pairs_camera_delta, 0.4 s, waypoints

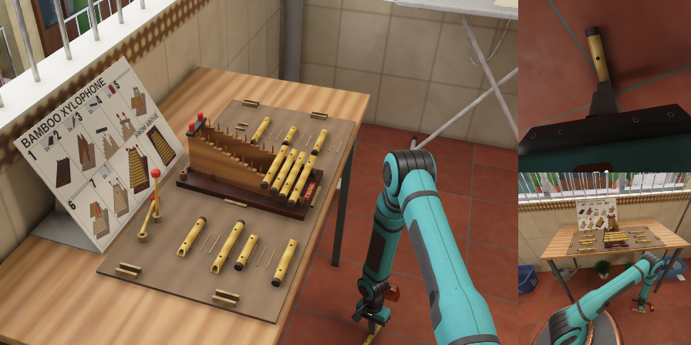R 406 565 1935, 11 84 53, -79 -25 56, 0. Camera 1646, 0 -80 -60

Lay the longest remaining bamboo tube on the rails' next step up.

position x=+0 y=-11 z=-8 rotation rx=-0.1 ry=+0.0 rz=+0.0 grip=+32
